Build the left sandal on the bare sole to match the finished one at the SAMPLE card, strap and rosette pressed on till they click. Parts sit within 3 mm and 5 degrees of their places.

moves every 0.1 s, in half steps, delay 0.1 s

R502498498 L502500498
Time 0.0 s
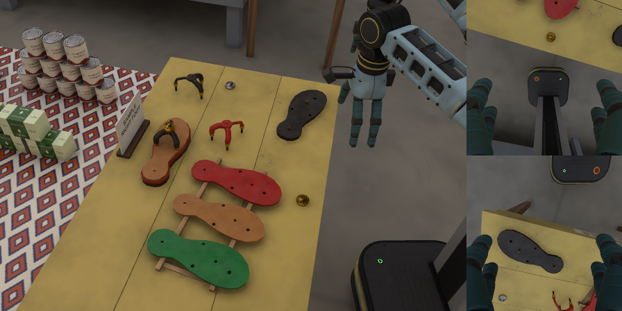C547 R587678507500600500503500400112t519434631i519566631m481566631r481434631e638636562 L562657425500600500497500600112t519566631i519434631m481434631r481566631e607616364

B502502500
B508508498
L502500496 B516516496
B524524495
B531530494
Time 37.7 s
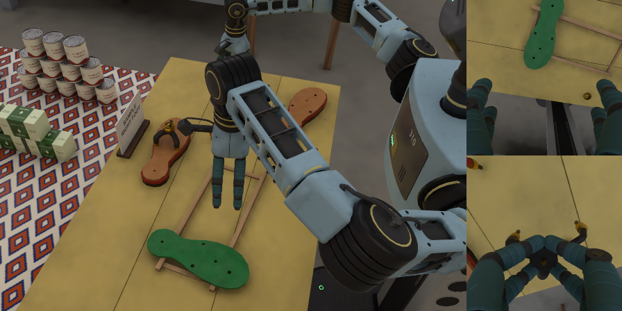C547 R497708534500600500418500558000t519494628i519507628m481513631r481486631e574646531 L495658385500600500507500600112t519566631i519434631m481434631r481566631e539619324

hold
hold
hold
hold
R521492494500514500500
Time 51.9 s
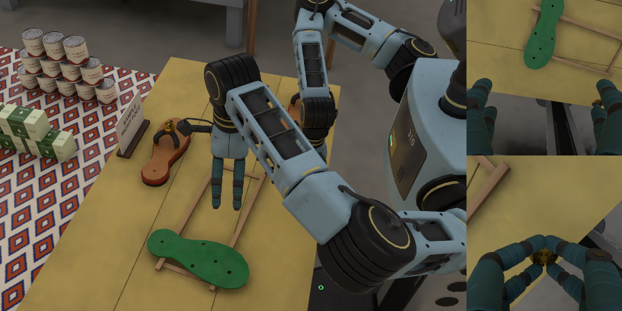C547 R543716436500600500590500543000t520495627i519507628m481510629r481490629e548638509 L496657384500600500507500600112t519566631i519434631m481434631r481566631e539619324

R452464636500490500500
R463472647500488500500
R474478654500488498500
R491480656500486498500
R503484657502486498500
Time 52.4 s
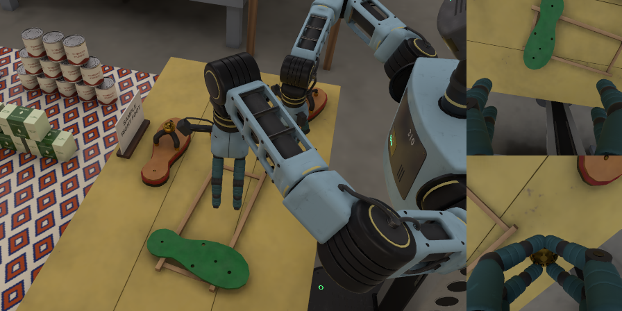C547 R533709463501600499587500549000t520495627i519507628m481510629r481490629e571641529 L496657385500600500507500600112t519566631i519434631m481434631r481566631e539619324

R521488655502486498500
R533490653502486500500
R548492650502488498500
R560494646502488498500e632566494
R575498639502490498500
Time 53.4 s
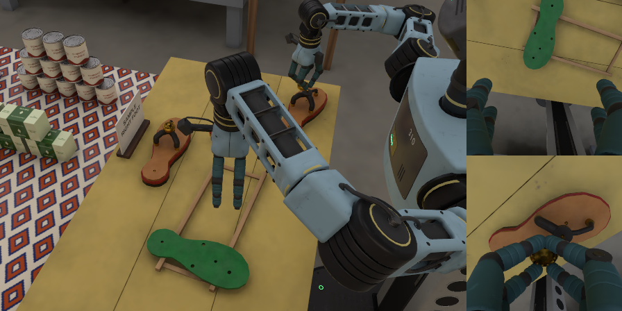C547 R551707521502600497578501563000t520495627i519507628m481510629r481490629e626665532 L496657385500600500507500600112t519566631i519434631m481434631r481566631e539619324

R513530511e512492497
hold
hold
hold
hold
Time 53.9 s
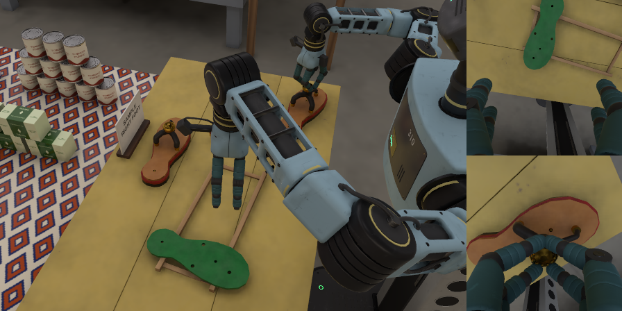C547 R555712525503600498577499563000t520495627i519507628m481510629r481490629e630664530 L496657385500600500507500600112t519566631i519434631m481434631r481566631e539619324

hold
hold
R502498496
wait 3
R502500498
R500502498500500498500
R500504498
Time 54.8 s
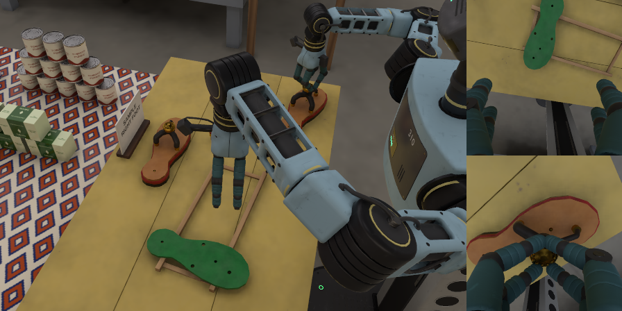C547 R555712524503600498577499563000t520495627i519507628m481510629r481490629e630664530 L496657385500600500507500600112t519566631i519434631m481434631r481566631e539619324

R500506498
R502508498
R502510498
hold
hold
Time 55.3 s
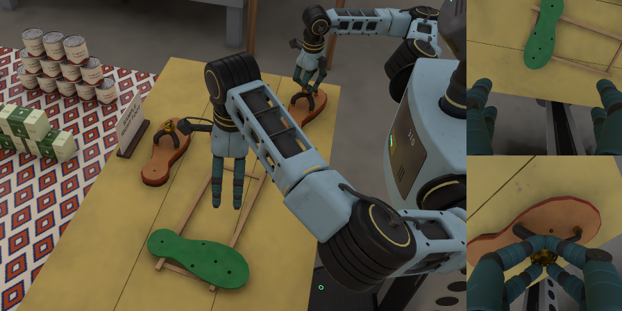C547 R555714524504600498577498563000t520495627i519507628m481510629r481490629e629664530 L496657385500600500507500600112t519566631i519434631m481434631r481566631e539619324

R502500498
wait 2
R502504498
R502510498
R502514498
R502518498
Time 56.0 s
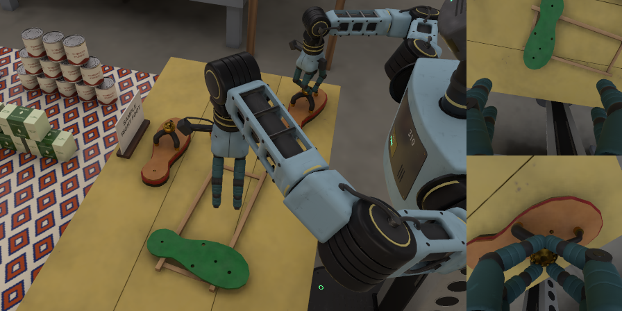C547 R555715524504600498577498563000t520495627i519507628m481510629r481490629e629664530 L496657385500600500507500600112t519566631i519434631m481434631r481566631e539619324

R502520498
R502522500
hold
hold
hold
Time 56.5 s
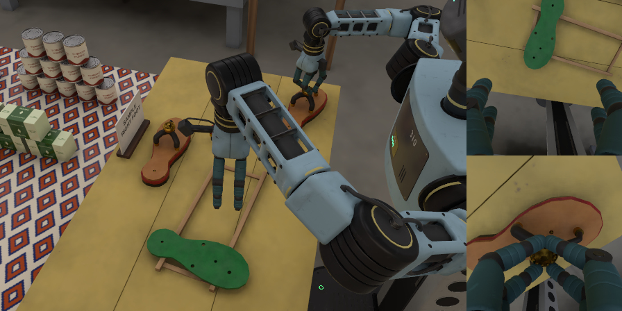C547 R555715524503600499577498563000t520495627i519507628m481510629r481490629e629663530 L496657384500600500507500600112t519566631i519434631m481434631r481566631e539619324

R500518498
R500512498
R502502498
R502494498
R502488498
R502486498
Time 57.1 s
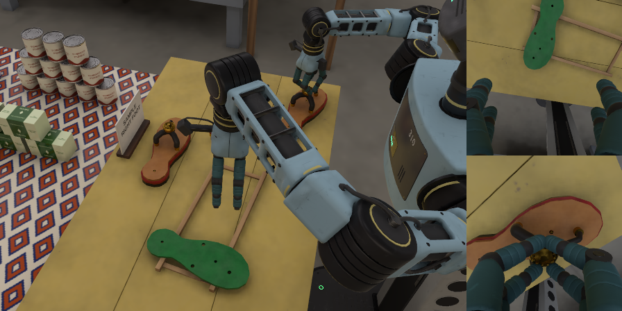C547 R555715524504600498577498563000t520495627i519507628m481510629r481490629e629663530 L496657385500600500507500600112t519566631i519434631m481434631r481566631e539619324

hold
hold
hold
hold
hold
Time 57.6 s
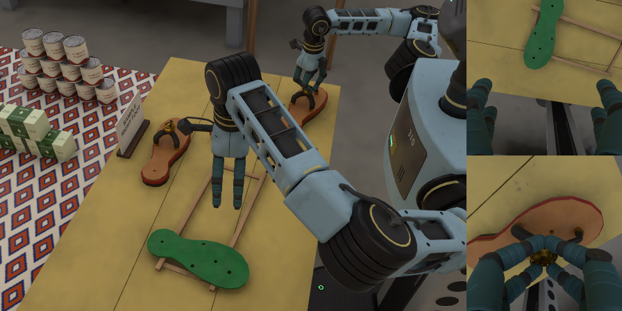C547 R555714524504600498577498563000t520495627i519506628m481510629r481490629e629663530 L496657385500600500507500600112t519566631i519434631m481434631r481566631e539619324

R500500498t499517490i500470478m500468477r500533477
R502504498t499503498i500487492m500484491r500516491
R502504498t499486503i500510501m500507500r500494500
Rt499480504i500518503m500515502r500485502
R502496498t499478504i500521503m500518502r500483502
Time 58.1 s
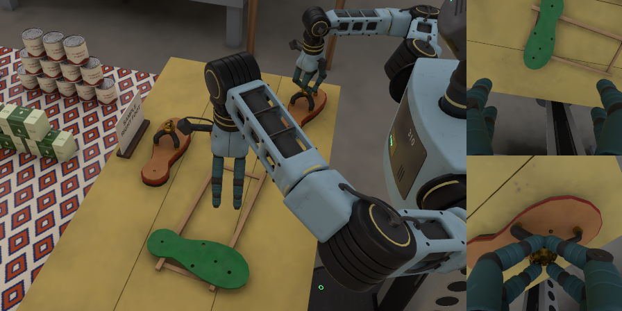C547 R555715524504600498577498563003t519490628i519509628m481510628r481489629e629663530 L496657385500600500507500600112t519566631i519434631m481434631r481566631e539619324

R502494498i500517503m500514502r500484502e498506500
R502482498t500496501i500507501m500506501r500494501e498508500
R500466498t500501500i500501500m500501500
R496440498r500502500
R486418500m500499500
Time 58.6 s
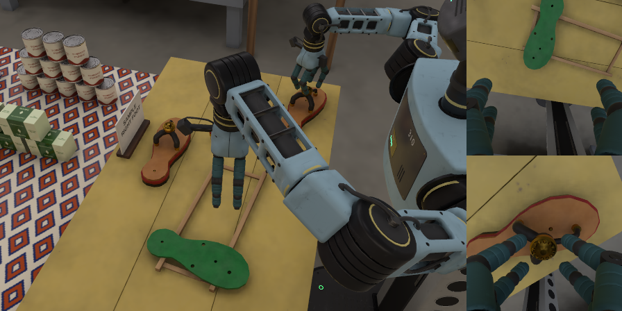C547 R555712524504600498577499563037t519474631i519526631m481526631r481474631e629664530 L496657385500600500507500600112t519566631i519434631m481434631r481566631e539619324

R464404502i500499500r500501500
R444402502
R430414504
R432432503
R442458502
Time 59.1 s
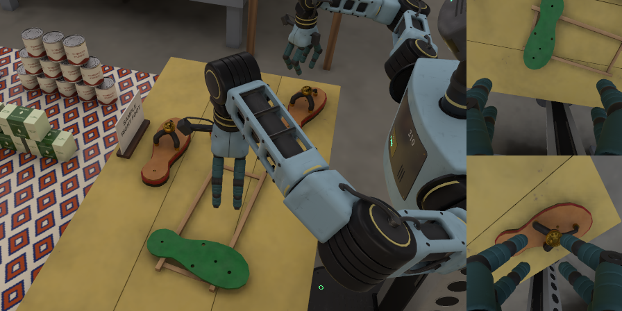C547 R545693525504600498577498563035t519474631i519525631m481525631r481475631e619659535 L496657385500600500507500600112t519566631i519434631m481434631r481566631e539619324

R458480501
R476494499
hold
R498500498
hold
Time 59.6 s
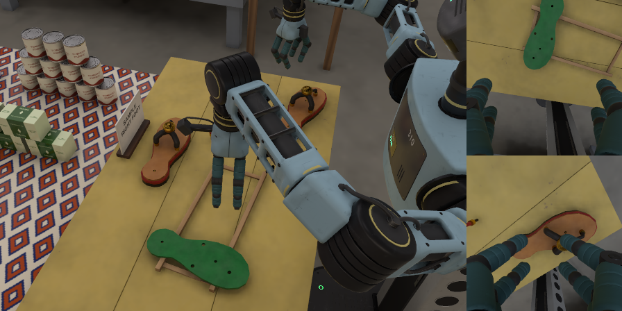C547 R538690526504600498577498563035t519474631i519525631m481525631r481475631e609655537 L496657385500600500507500600112t519566631i519434631m481434631r481566631e539619324

hold
hold
hold
hold
hold
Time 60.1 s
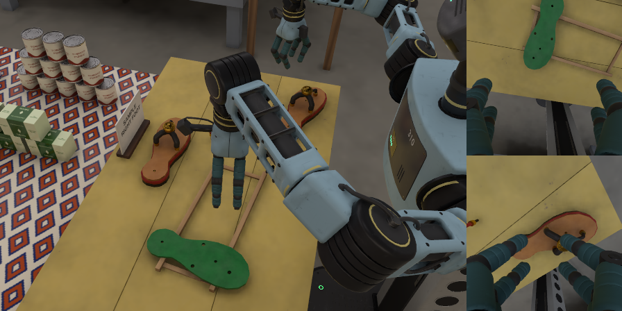C547 R538690526504600498577498563035t519474631i519525631m481525631r481475631e609655537 L496657385500600500507500600112t519566631i519434631m481434631r481566631e539619324

hold
hold
hold
hold
hold
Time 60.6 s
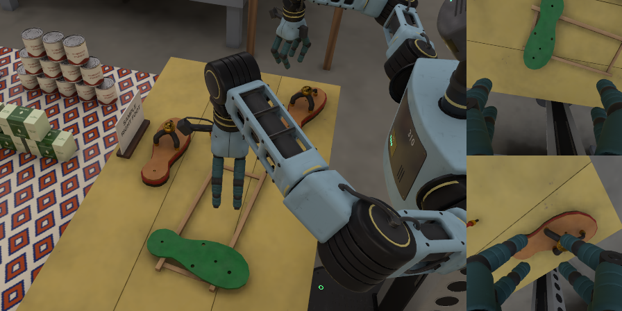C547 R538690526504600498577498563035t519474631i519525631m481525631r481475631e609655537 L496657385500600500507500600112t519566631i519434631m481434631r481566631e539619324

done
